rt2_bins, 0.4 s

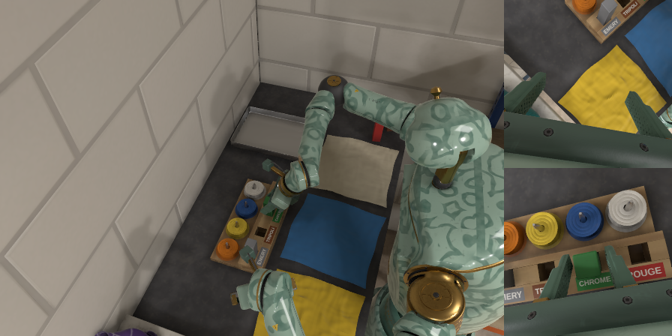R 530 -81 878, 51 -4 -86, -9 -100 0, 46. L 460 251 1009, 22 -37 -90, -87 -50 0, 110. Base. Camera 310 679 1987, 21 -61 -77, -96 -26 -5

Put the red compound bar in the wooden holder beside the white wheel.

0 120 120 164 128 133 129 137 128 128 128 128 128 128 0 128 128 128
